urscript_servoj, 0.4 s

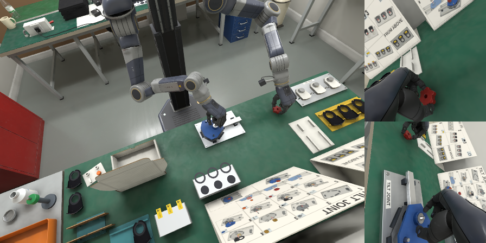R joints 9 34 -56 91 10 -71 -3, 517 30 67, 27 -21 -94, 66 75 3, 20, tips 15 23 124, 15 71 125, 7 44 74, -10 40 66, -21 40 59. L joints 71 66 -100 84 46 -46 35, 541 369 19, 0 0 -100, -99 -12 0, 16, tips 15 -25 124, 16 -69 126, 6 -43 69, -10 -40 61, -21 -39 55. Torso joints 582. Base. Camera 869 -184 778, -51 9 -85, 34 93 -11
servoj([0.1554, 0.5979, -0.9821, 1.5958, 0.1787, -1.2399, -0.0470]) # right
rq_move(203) # right
set_thumb([0.015, 0.023, 0.124]) # right
set_index([0.015, 0.071, 0.125]) # right
set_middle([0.007, 0.044, 0.074]) # right
set_ring([-0.010, 0.040, 0.066]) # right
set_little([-0.021, 0.040, 0.059]) # right
servoj([1.2460, 1.1439, -1.7505, 1.4727, 0.7961, -0.8009, 0.6022]) # left
rq_move(212) # left
set_thumb([0.015, -0.025, 0.124]) # left
set_index([0.016, -0.069, 0.126]) # left
set_middle([0.006, -0.043, 0.069]) # left
set_ring([-0.010, -0.040, 0.061]) # left
set_little([-0.021, -0.039, 0.055]) # left
set_torso([0.582])
set_base([0.000, 0.000, 0.0000])

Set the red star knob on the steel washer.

servoj([0.1586, 0.6116, -0.9729, 1.6224, 0.1931, -1.2740, -0.0523]) # right
rq_move(172) # right
set_thumb([0.015, 0.014, 0.124]) # right
set_index([0.014, 0.080, 0.125]) # right
set_ring([-0.010, 0.040, 0.065]) # right
set_little([-0.021, 0.039, 0.060]) # right
servoj([1.2497, 1.1674, -1.7315, 1.4984, 0.8187, -0.8295, 0.5994]) # left
rq_move(252) # left
set_thumb([0.016, -0.034, 0.122]) # left
set_index([0.017, -0.059, 0.123]) # left
set_middle([0.006, -0.044, 0.064]) # left
set_ring([-0.010, -0.041, 0.057]) # left
set_little([-0.021, -0.040, 0.052]) # left
set_base([0.000, 0.000, -0.0002])
